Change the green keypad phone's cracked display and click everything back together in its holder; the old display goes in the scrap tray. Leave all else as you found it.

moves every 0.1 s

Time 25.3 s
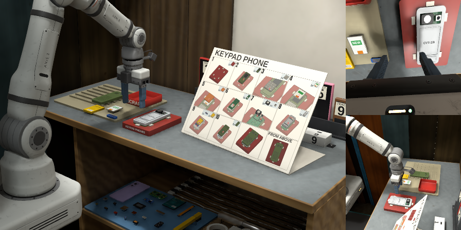C520 R464643674500600500578500438068e418538610

R538500487500499500500
R527500491
R518500494
R509500497
hold
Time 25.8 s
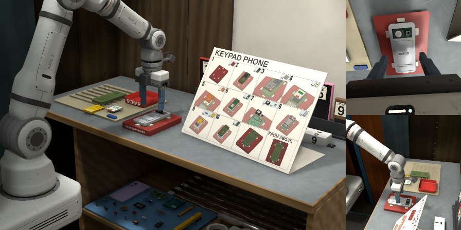C520 R478643670500600500579500439068e424540610

hold
hold
hold
R499508500
R500515500
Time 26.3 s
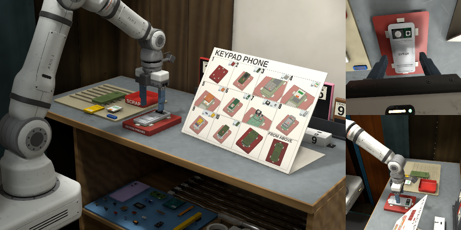C520 R478644670500600500579500439068e424540611

R500518500
R500515500
R499511500
R500507500
R500504500
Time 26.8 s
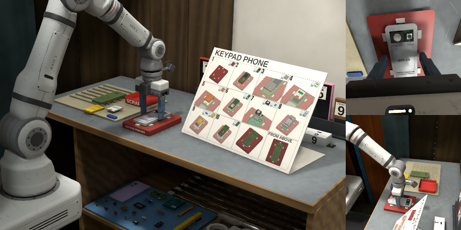C520 R478652670500600500579500439068e426542613

hold
hold
R500500500500500500481
hold
hold
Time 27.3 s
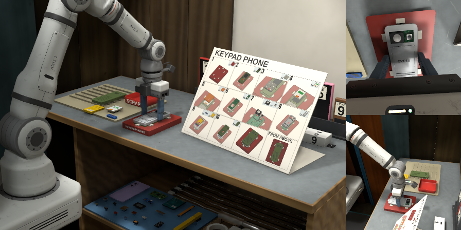C520 R478652670500600500579500439058e426542614

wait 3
R499499500
R499498500
R499497500
R499495500
R499494500
R500495500
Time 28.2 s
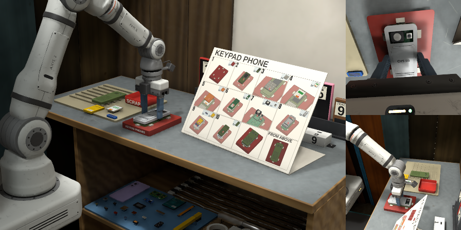C520 R478651670500600500579500439057e426541613

R501496500
R500494500
R500493500
R500491500
R500490499
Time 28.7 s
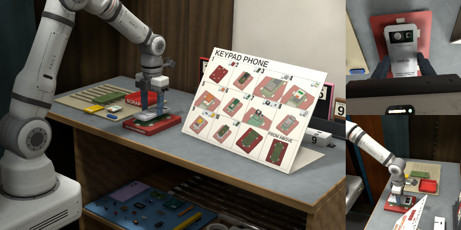C520 R478647670500600500579500439057e425541612

R500492500
R500497500
hold
hold
R497498505
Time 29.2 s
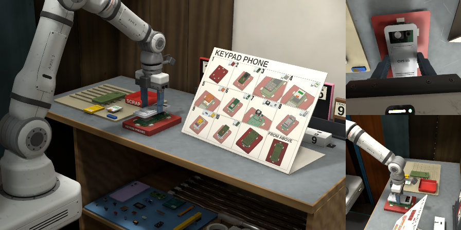C520 R478645670500600500579500439057e424540611

R494497511
R489498519
R484500527
R479500536
R475500542
